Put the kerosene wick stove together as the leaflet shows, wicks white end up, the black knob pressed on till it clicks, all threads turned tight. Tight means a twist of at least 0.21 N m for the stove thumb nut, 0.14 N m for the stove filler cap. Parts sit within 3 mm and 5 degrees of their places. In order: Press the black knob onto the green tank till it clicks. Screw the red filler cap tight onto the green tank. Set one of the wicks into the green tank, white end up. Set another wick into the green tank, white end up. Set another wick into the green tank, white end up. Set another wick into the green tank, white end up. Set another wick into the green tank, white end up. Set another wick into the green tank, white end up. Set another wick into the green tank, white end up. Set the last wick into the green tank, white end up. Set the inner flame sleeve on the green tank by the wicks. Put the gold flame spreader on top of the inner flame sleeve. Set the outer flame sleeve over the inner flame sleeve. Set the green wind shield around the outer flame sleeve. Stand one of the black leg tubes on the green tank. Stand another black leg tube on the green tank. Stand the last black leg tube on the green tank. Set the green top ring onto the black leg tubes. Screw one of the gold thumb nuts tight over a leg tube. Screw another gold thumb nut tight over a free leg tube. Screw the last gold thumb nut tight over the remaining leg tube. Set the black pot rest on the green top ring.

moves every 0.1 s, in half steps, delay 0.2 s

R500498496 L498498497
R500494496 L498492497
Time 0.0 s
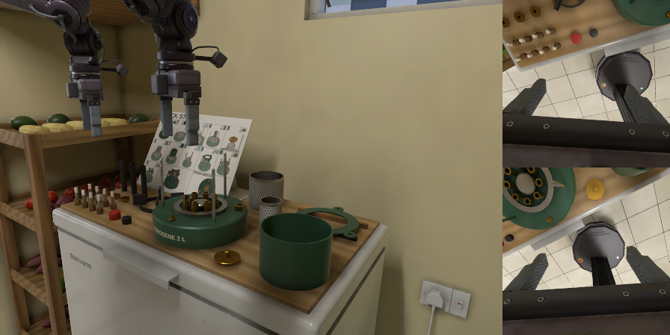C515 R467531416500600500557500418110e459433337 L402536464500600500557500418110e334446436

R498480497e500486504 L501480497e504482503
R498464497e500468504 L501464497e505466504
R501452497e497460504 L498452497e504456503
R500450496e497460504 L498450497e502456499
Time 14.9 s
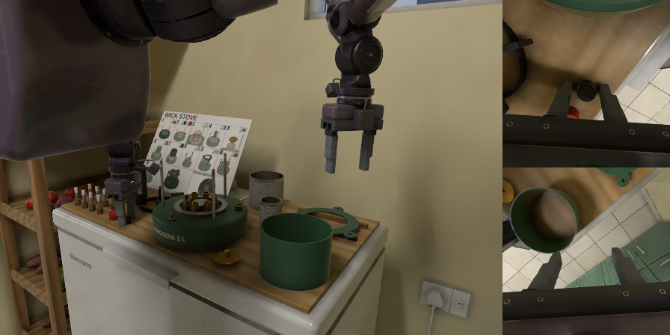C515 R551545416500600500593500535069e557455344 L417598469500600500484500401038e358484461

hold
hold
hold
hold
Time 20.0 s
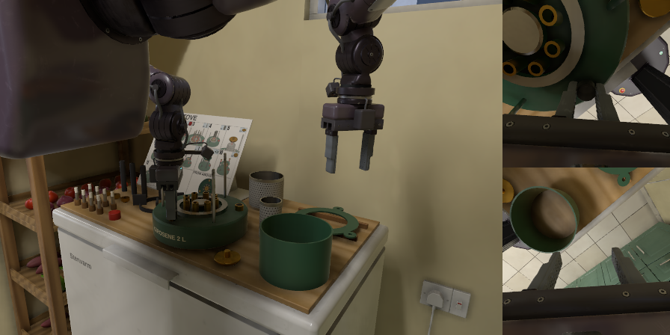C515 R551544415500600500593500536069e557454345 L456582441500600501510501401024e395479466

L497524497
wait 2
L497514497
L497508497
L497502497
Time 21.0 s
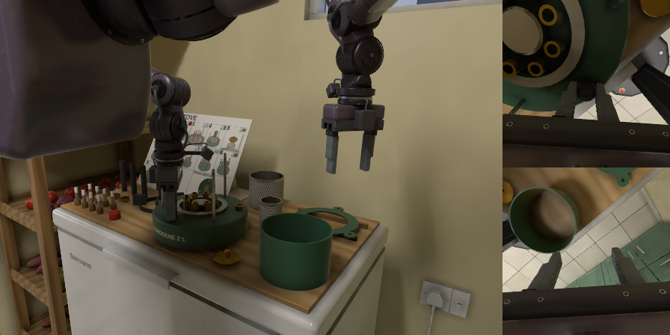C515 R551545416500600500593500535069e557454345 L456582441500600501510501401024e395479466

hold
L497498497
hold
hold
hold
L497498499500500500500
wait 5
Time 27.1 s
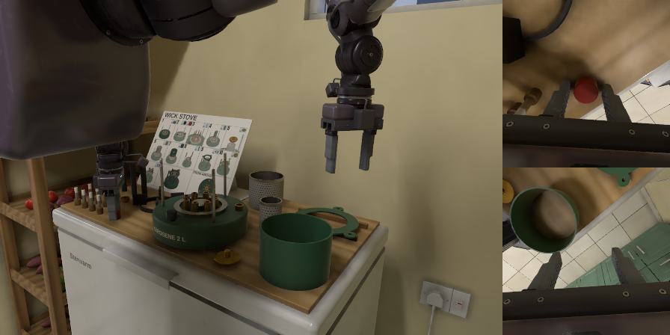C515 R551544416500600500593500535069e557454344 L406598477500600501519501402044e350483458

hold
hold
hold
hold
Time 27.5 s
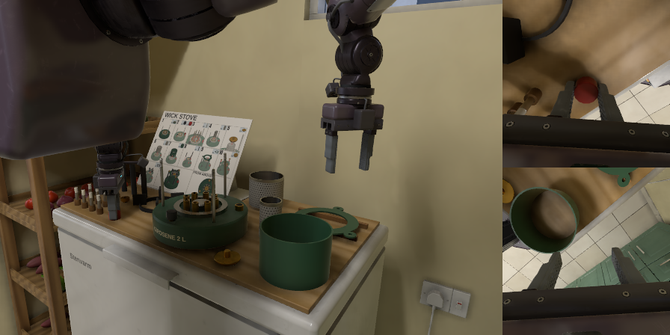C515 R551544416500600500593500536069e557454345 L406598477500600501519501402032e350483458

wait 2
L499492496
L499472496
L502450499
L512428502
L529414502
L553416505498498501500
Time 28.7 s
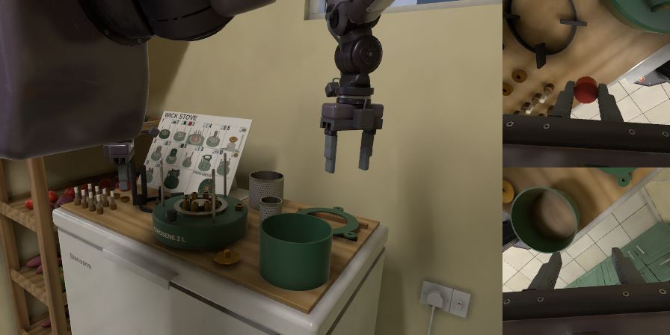C515 R551544416500600500593500535069e557454345 L415576478500600500520500402032e353475459

L604472491500490500500e601474522
L604480486500488500500e609480515
L606484484501488497500e604484506
L605492478501486497500e609488498
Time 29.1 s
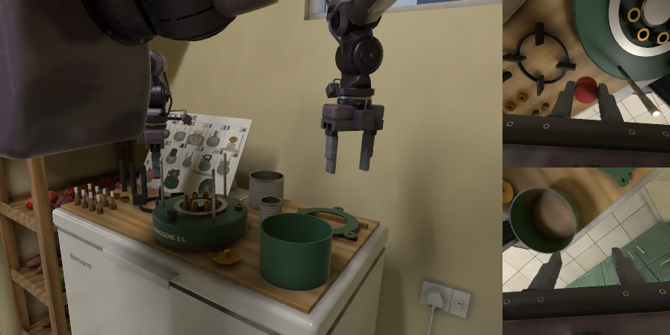C515 R551545416500600500593500535069e557454345 L440566478499600500527500404032e373470465

L604496474500484500500e608500491
L601502468500484500500e604512485
L598508465501482497500e599520478
L597514462501480497500e600522469
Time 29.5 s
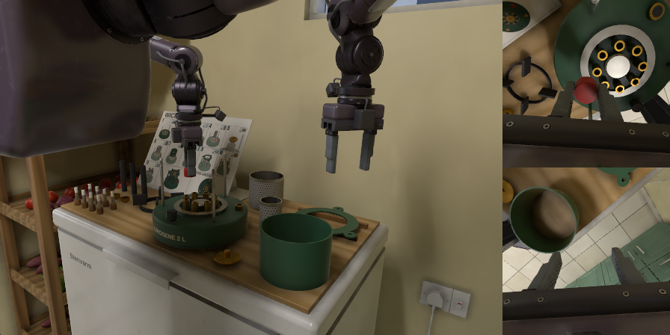C515 R551544416500600500593500535069e557454345 L464564473499600500537500407032e396467465

L593520459499480498500
L580532462499484498500
L562540467499486498500
L535542480
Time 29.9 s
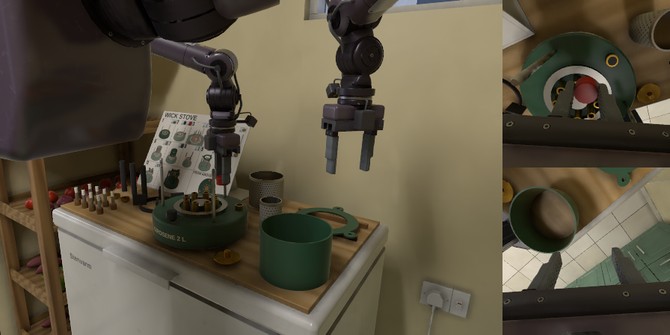C515 R551545416500600500593500535069e557454344 L487568465500600500550500414032e417472459

L510538492502496499500
L496522500
hold
hold
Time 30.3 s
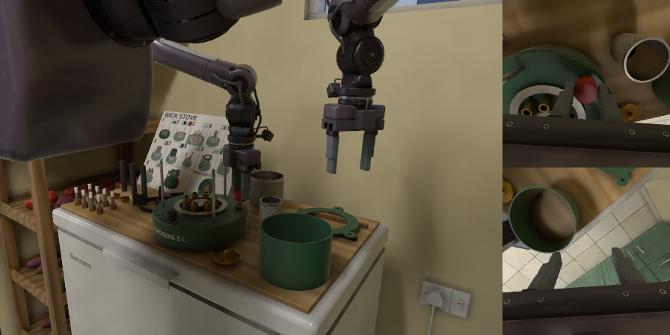C515 R552545416500600500594500535069e557454344 L496577460500600500556500417032e427479453

hold
hold
hold
hold
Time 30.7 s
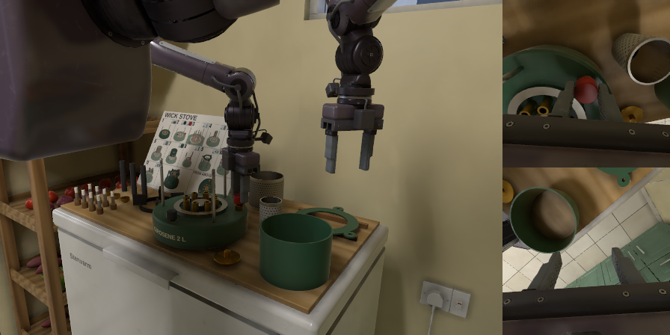C515 R551544416500600500593500536069e557454344 L496578461500600500556500417032e427480453

L493498499
hold
hold
hold
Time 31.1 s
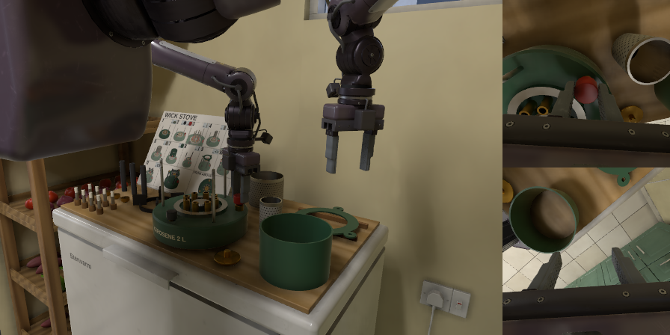C515 R551545416500600500593500535069e557454344 L496578461500600500556500417032e427480454

hold
L497502499500502500500
hold
L497502497
L497504497
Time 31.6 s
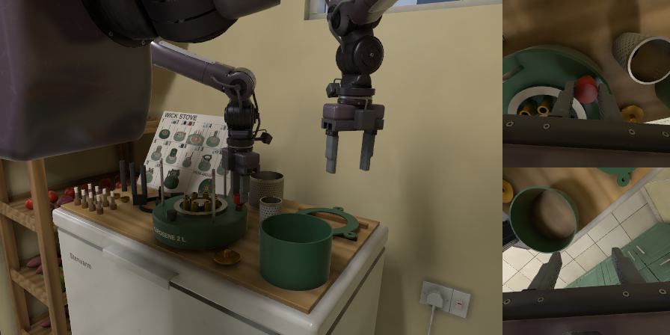C515 R551545416500600500593500536069e557454344 L496578461500600500556500417032e427480454

L497506497
L497508497
L495510498
L496512500
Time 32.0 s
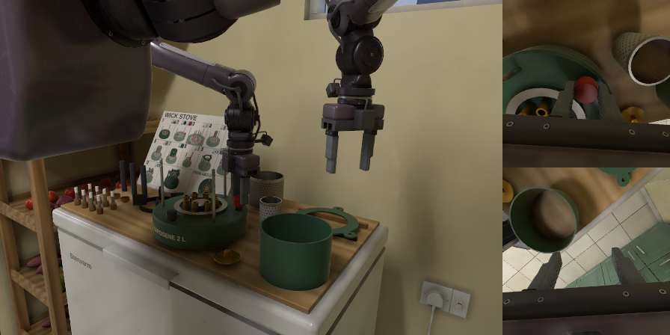C515 R551545416500600500593500535069e557454344 L496579460500600500556500417032e427481453

L498508501
L497502499
hold
hold
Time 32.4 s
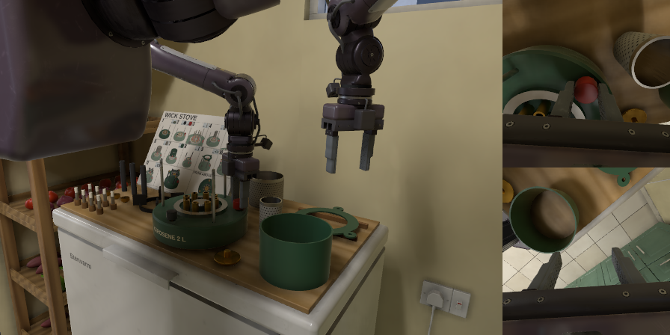C515 R551544416500600500593500536069e557454344 L496581460499600500556500417032e428482453

L497502499500548500500
L497502499500594500500e513476489
L499502498499610498500
L499502498500612500500
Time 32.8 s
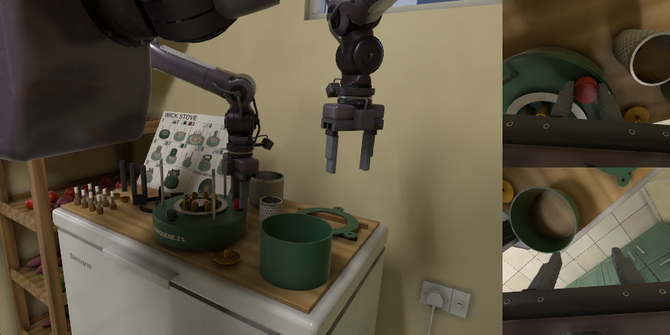C515 R551544416500600500593500536069e557454345 L496581460500600500543500410031e428481453

L497502499500612500500
L497502499499610498500e507490495
L497502499500610500500e505504496
L497502499500612500500e505506496
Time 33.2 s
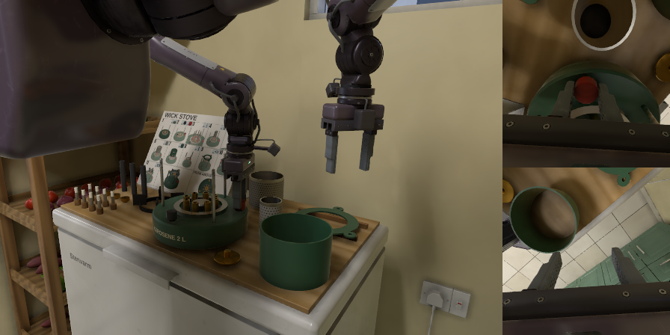C515 R551544416500600500593500536069e557454345 L496581460500600500462500408031e431475451

L497502499500612500500e506504498
L497502499500610500500e507502495
L497502499500612500500e506504498
L497502499500612500500e505506496
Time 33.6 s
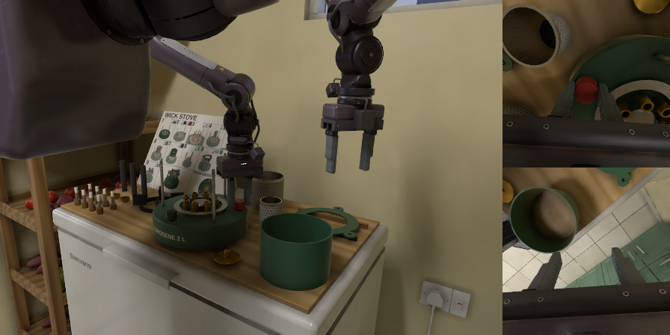C515 R551544416500600500593500536069e557454345 L496581460500600500406500467031e431474451

L497502499500610500500e506504493
L497502499500610500500e507502495
L497500499500612500500e505504496
L497500499500612500500e506504498
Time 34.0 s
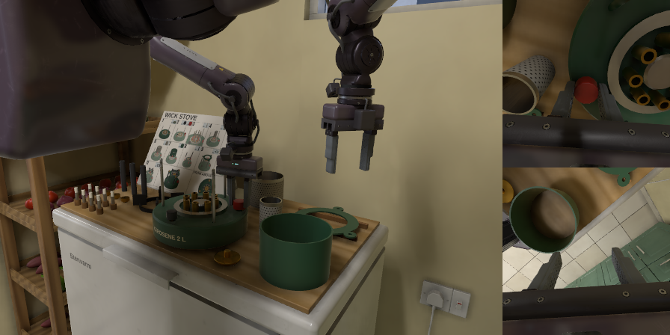C515 R551544416500600500593500536069e557454345 L495581460500600500413500548031e430474451

L497500499500610500500e505506496
L497500499500610500500e506508498
L497500499500612500500e506508498
L497500499500612500500e507504495
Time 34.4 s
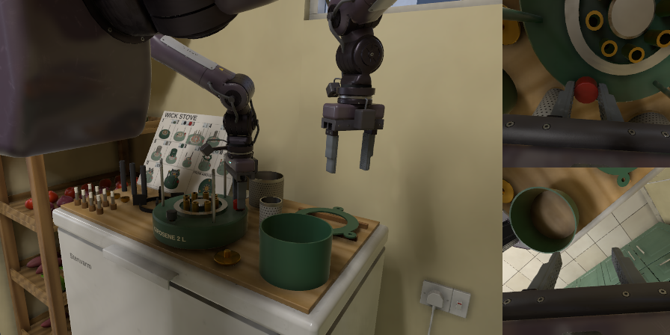C515 R551544416500600500593500536069e557454345 L495581460500600500478500598031e430474451

L497500499500610500500e507504497
L497500499500610500500e507502497
L497500499500610500500e509500494
L497500499500604500500
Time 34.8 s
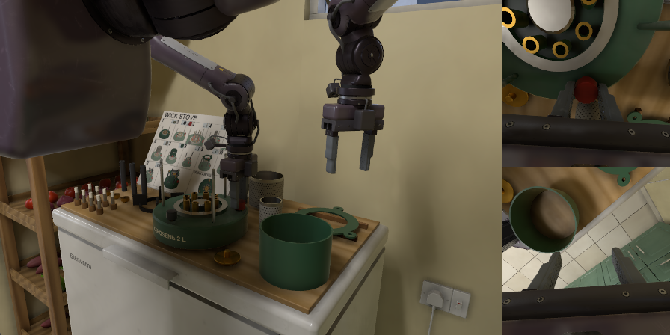C515 R551545416500600500593500535069e557454345 L495582460500600500559500581031e430474451

L497500499500564500500
L497498499500522500500
hold
hold
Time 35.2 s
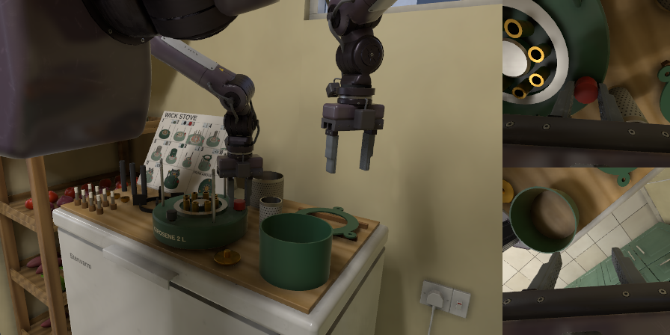C515 R551544416500600500593500536069e557454345 L495582460500600500596500527031e432472450

L497498499500498500512
hold
L497498499500498500500
L497498499500488500500
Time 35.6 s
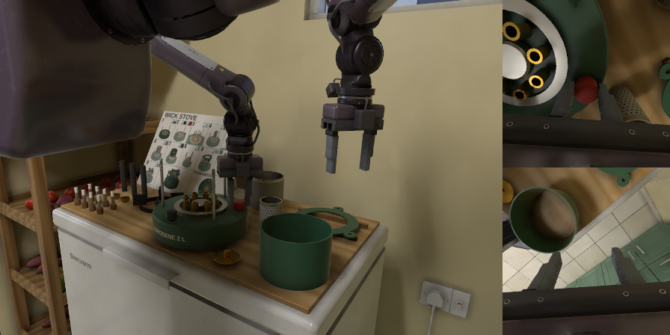C515 R551544416500600500593500536069e557454345 L495582460500600500597500524031e432471450

L497500497500448500500
L497500497500406500500
L496498500500386500500
L496498500500382500500
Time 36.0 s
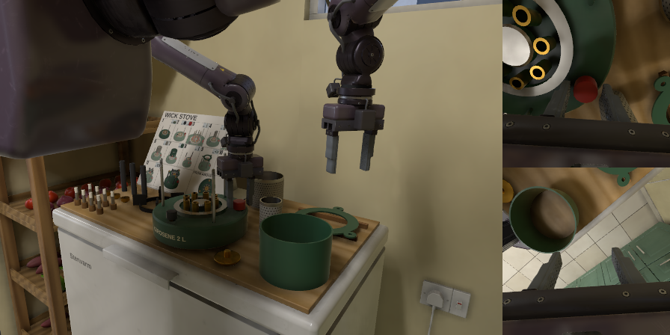C515 R551545416500600500593500535069e557454345 L496582460500600500587501550044e431473451

L497500497500384500500
L497500499502384499500
L497498499502382499500
L496498500500382500500
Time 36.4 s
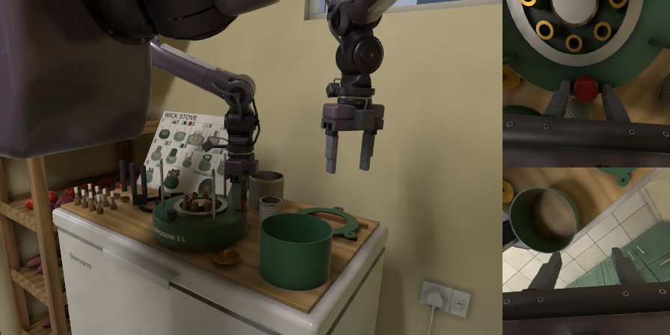C515 R551544416500600500593500536069e557454345 L496582460500600499516501599044e428480453

L495498498500384500500e503520497
L495498498500384500500e509506496
L497498499500382500500e509504494
L497498499500382500500e509504494
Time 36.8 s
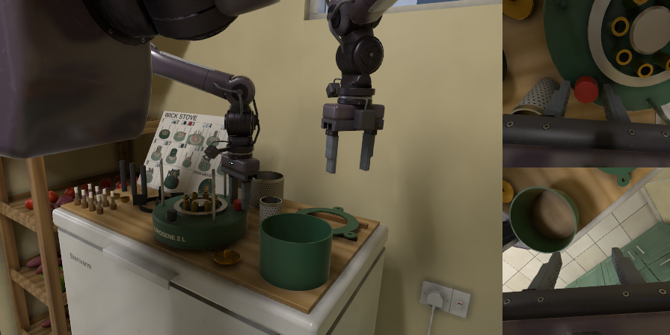C515 R551545416500600500593500535069e557454345 L496582460500600500433500574044e426486453

L497498497500384500500e507500495
L497500497500384500500e507500495
L497498499500382500500e502504495
L497498499500382500500e502504495
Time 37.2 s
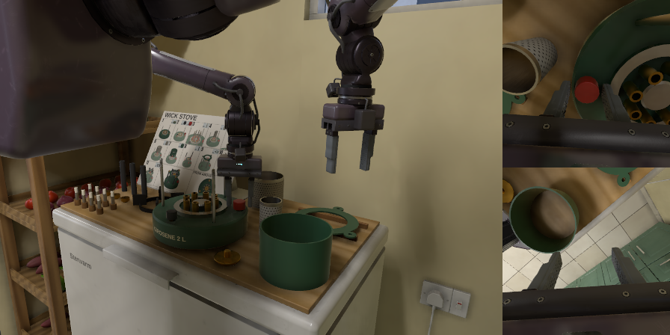C515 R551544416500600500593500536069e557454345 L496582460500600500400500494044e427486453

L496498500500382500500e505500496
L495500498500382500500e509502496
L496498500500382500500e509502496
L497498497500384500500e507502495
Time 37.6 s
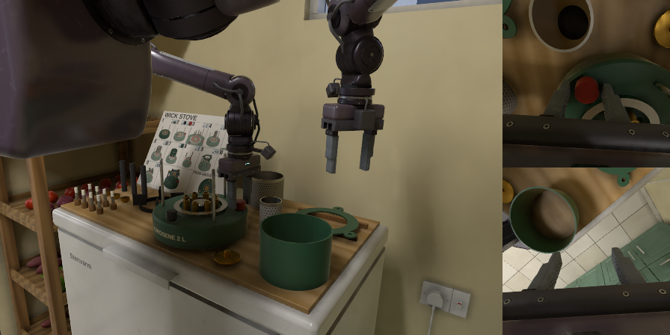C515 R551545416500600500593500535069e557454345 L496582460500600500443500418044e426486453

L497498497500384500500e507500495
L497498497500390500500
L496498500500432500500
hold
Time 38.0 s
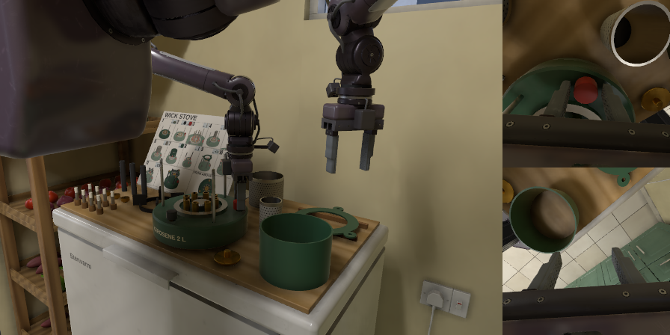C515 R551544416500600500593500536069e557454345 L496582460500600500527500404044e427486453

L497498499500496500500
hold
hold
L495498498500502500477e509490496
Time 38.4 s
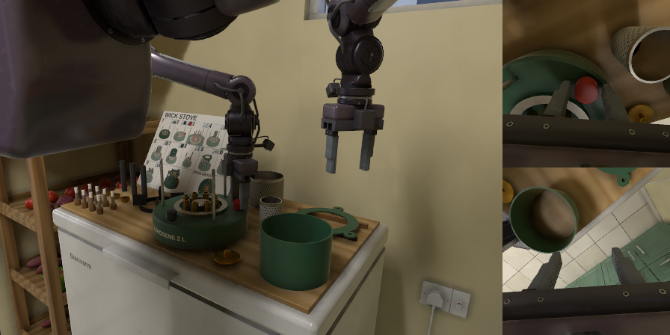C515 R551545416500600500593500535069e557454345 L496582460500600500547500412043e426488453

L496498500500512500500e511482496
L497498499499552498500e514476497
L497500497499592498500
L496498500500610500500
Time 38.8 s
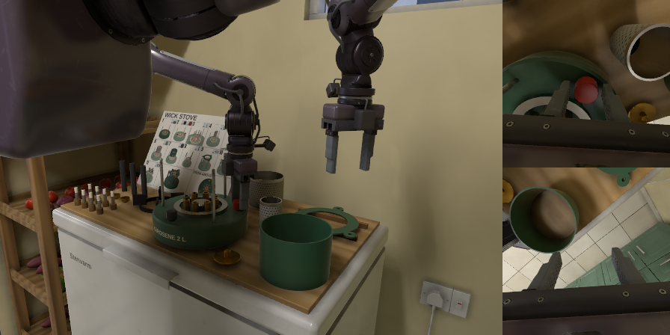C515 R551545416500600500593500535069e557454345 L496582460500600500538500408043e427486453

L497498499500616500500
L497498499502616499500
L497498499502616499500
L497498499500616500500
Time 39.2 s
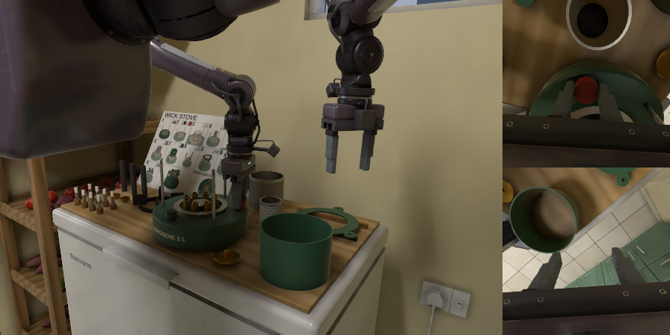C515 R551544416500600500593500536069e557454345 L496582460500600500457500410032e429480452

L497498499500614500500e512486493
L497498499500614500500e507498497
Re501496508 L498498501499616498500e502502499
L498498501499616498500e505500496
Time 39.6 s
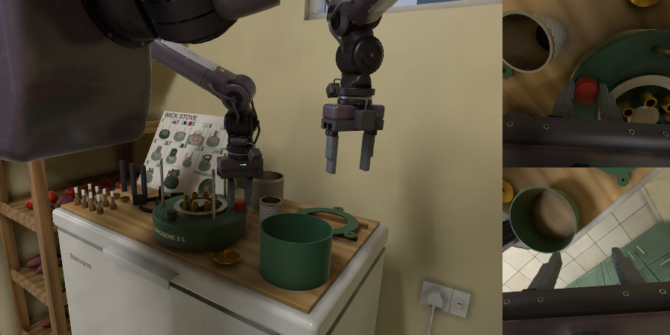C515 R551545416500600500593500535069e557454344 L496582460499600500403499476032e431475451

L498498501500614500500e509502494
L498498501499614498500e503502497
L498498501499616498500e501506502
L498498501500616500500e504510500
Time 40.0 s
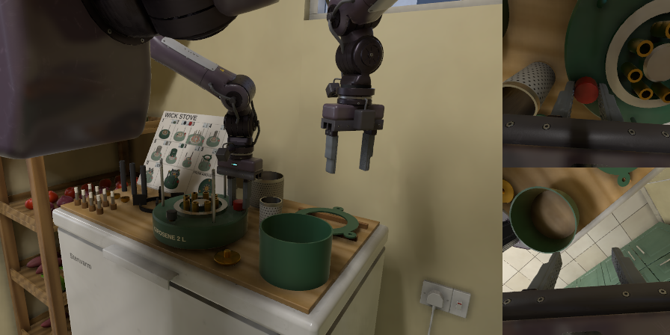C515 R551545416500600500593500536069e557454345 L495582460500600500420500560032e431474451

L500498500499616498500e504504499
L499498498499614498500e503502497
L499498498500614500500e506506498
L499498498500616500500e506504498
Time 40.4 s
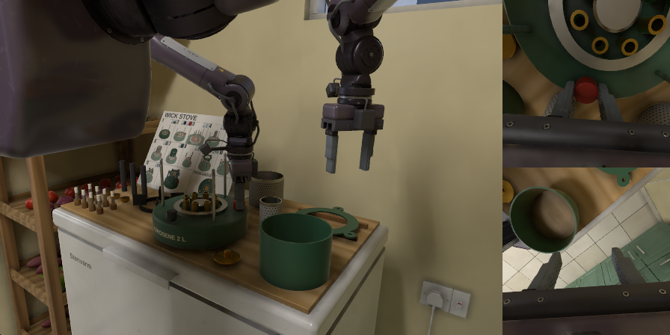C515 R551544416500600500593500536069e557454345 L495582460500600500495500600032e431474451

L499498498500616500500e506504493
L499498498500616500500
L499496498498608501500e515488488
L499496498500566500500
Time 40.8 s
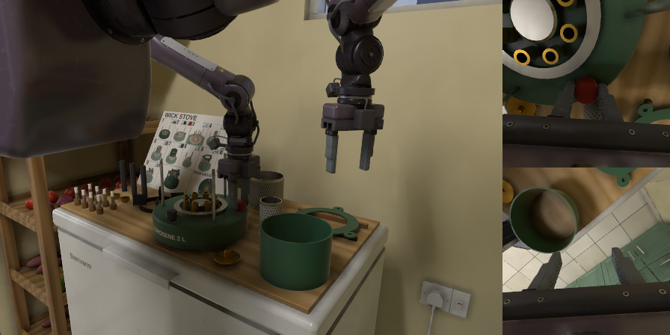C515 R551544416500600500593500536069e557454345 L495582460500600500574500567032e431474451

L499496498500522500500
hold
L499496498500500500500
L499496498500500500512
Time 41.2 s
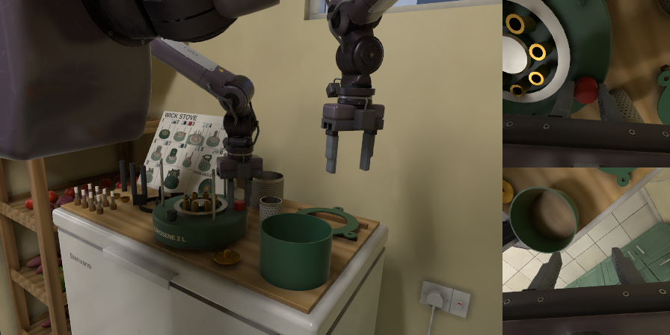C515 R551544416500600500593500535069e557455344 L495582460500600500595500532032e432472450

L499496498500498500500
hold
L499496498500496500500
L495498498500488500500
L495500498500448500500
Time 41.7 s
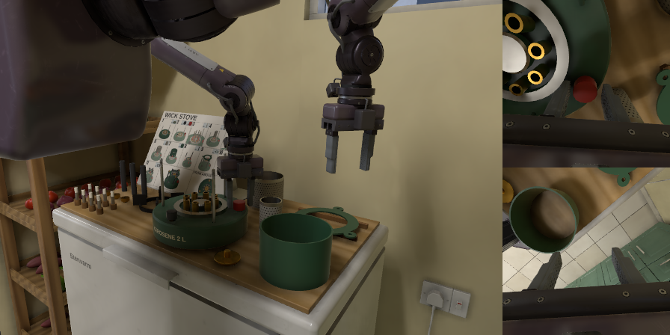C515 R551544416500600500593500536069e557454344 L496582460500600500595500532043e432472450

L496500500500404500500
L496500500500386500500
L496498500500384500500
L495498498500384500500
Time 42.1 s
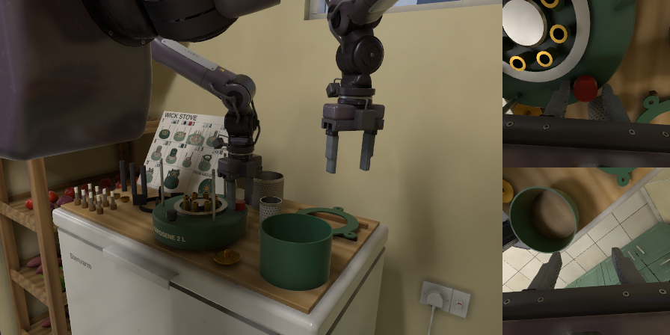C515 R551544416500600500593500535069e557454344 L496582460500600500567500574044e430475451

L495498498500382500500
L497500497500382500500
L497500499500382500500
L496498500500384500500e499520496
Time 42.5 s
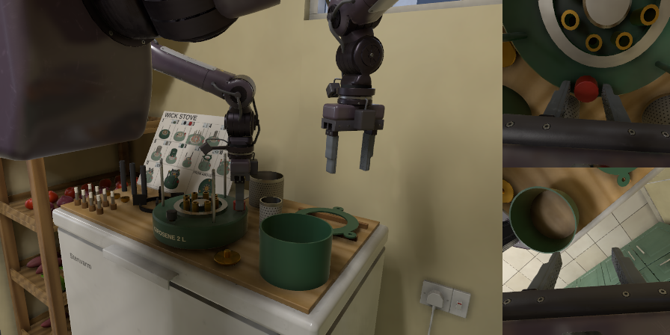C515 R551545416500600500593500536069e557454344 L496582460500600500484500599044e428482453

L496498500500384500500e505510496
L497498499500384500500e507502495
L497500497500382500500e507498495
L497498497500382500500e511498496
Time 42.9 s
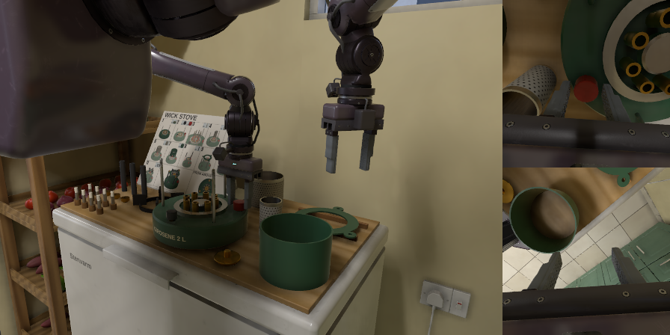C515 R551544416500600500593500536069e557454344 L496582460500600500419500559044e426487453

L497498497500384500500e507504495
L497498499500384500500e507504495
L496498500500382500500e509502496
L497498499500382500500e507500495
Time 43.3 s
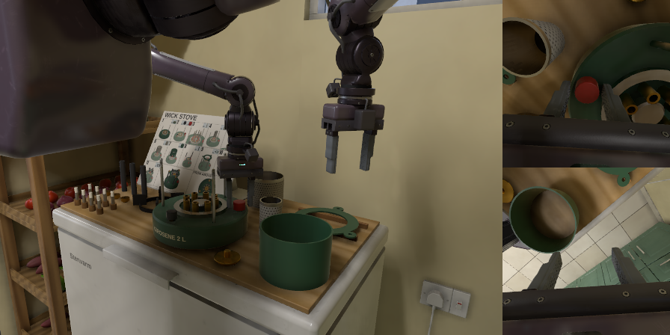C515 R551545416500600500593500535069e557454345 L496582460500600500407500463044e426486453

L497498497500382500500e505504496
L495498498500382500500e507502497
L495498498500382500500e509502496
L497498499500382500500e509504494
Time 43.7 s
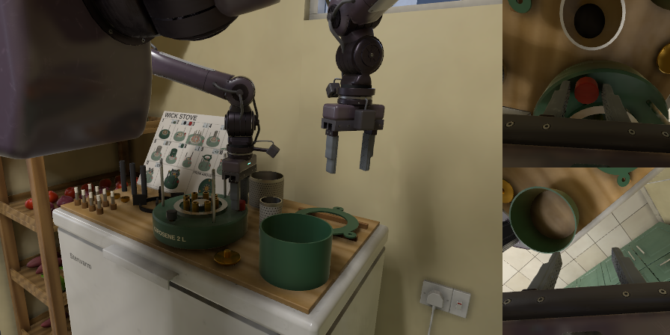C515 R551545416500600500593500536069e557454345 L496582460500600500461500408044e426487453

L497498499500384500500e510504494
L496498500500384500500e507502495
L495498498500390500500
L495500498500432500500e505508496
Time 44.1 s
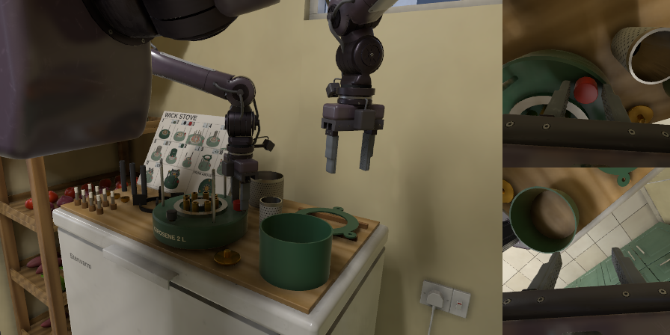C515 R551544416500600500593500536069e557454344 L496582460500600500557500418044e427487453

hold
L497496499500498500500
hold
L497498499499500498477
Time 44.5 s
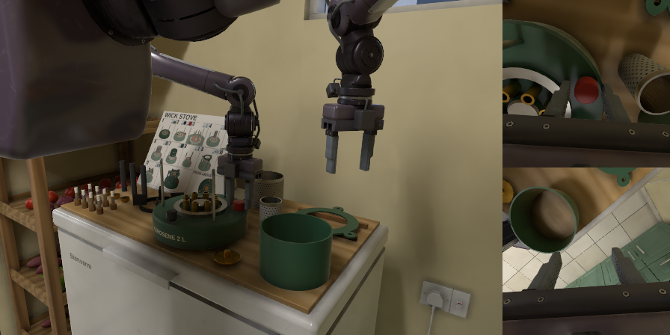C515 R551545416500600500593500535069e557454344 L495582460500600500585500447044e426487453

hold
L497498497500510500500
L497498497500548500500
L497498499500588500500
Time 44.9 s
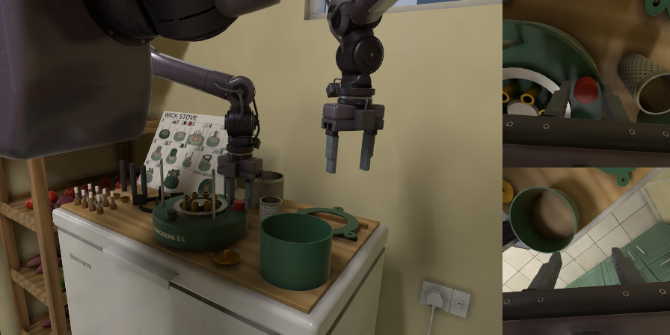C515 R551544416500600500593500536069e557454344 L496582460500600500585500447044e426487453

L497498499500606500500
L497498499500608500500e516472491
L497498499500608500500
L497498499499608498500
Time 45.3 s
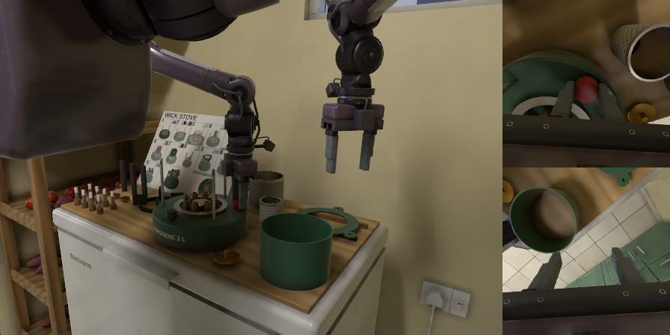C515 R551544416500600500593500536069e557454344 L496582460500600500535500406032e427484453

L497498499499608498500
L497498499500608500500e519472488
L497498499500608500500e515480490
L497498499500610500500e509496494
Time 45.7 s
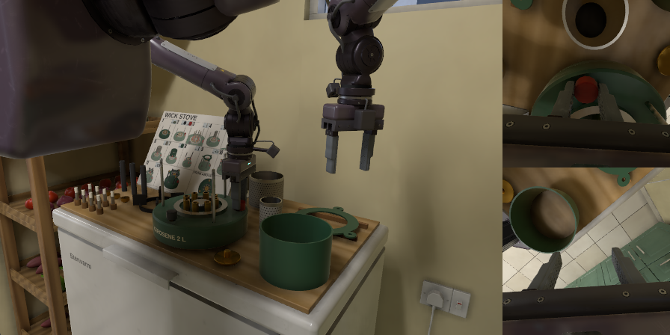C515 R551545416500600500593500536069e557454345 L496582460500600500454500411032e429478452

L497498499500610500500e507500495
L497498499500608500500e507500497
L497498499500608500500e506506498
L497498499500608500500e505504496
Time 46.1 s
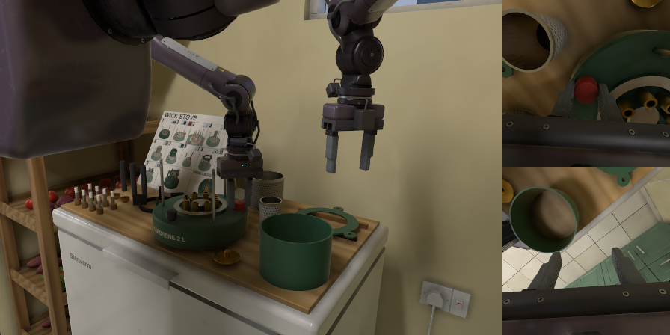C515 R551544416500600500593500536069e557454345 L496582460500600500403500474032e431475451

L497498499500608500500e505504496
L497498499500608500500e505504496
L497498499500608500500e504506494
L497498499500610500500e506504498
